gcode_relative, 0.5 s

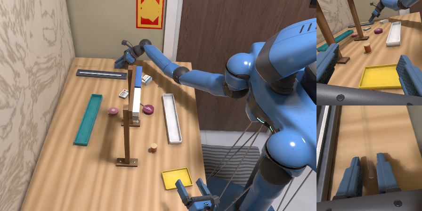R 595 -781 18, 77 -7 -64, -9 -100 0, 26. L 349 145 131, 24 -97 -1, -88 -22 -42, 94. Camera 603 723 1138, -13 -70 -70, -99 14 5

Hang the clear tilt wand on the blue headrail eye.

T1 G91 G1 X0.1 Y0.1 Z0.0 A0.0 B-0.2 C0.0 S13.8
